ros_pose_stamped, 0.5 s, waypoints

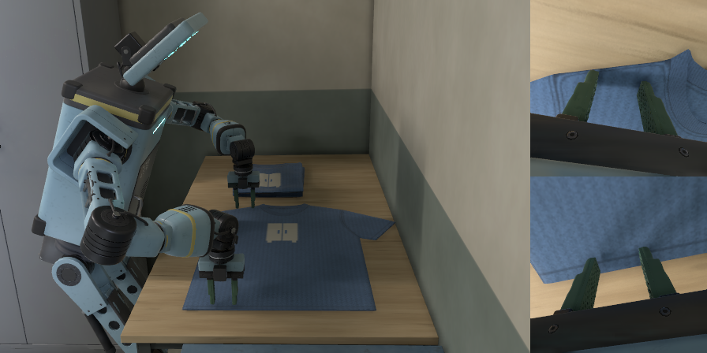R 353 -342 25, -1 0 -100, 100 -2 -1, 46. L 366 292 22, 1 0 -100, 100 -2 1, 46. Base. Camera 529 -1630 831, -4 94 -34, 100 3 -3
right_pose: {position: {x: 0.3535, y: -0.3422, z: 0.0250}, orientation: {x: -0.715, y: -0.699, z: 0.002, w: 0.004}}
right_gripper: {position: 0.0458}
left_pose: {position: {x: 0.3665, y: 0.2925, z: 0.0215}, orientation: {x: 0.713, y: 0.701, z: 0.002, w: 0.004}}
left_gripper: {position: 0.0457}
base: {forward: 0.0000, left: 0.0000, turn_left: 0.000}

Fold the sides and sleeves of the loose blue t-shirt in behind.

right_pose: {position: {x: 0.3536, y: -0.3424, z: 0.0188}, orientation: {x: -0.715, y: -0.699, z: 0.002, w: 0.004}}
left_pose: {position: {x: 0.3666, y: 0.2926, z: 0.0146}, orientation: {x: 0.713, y: 0.701, z: 0.003, w: 0.004}}
base: {forward: -0.0002, left: 0.0001, turn_left: 0.000}
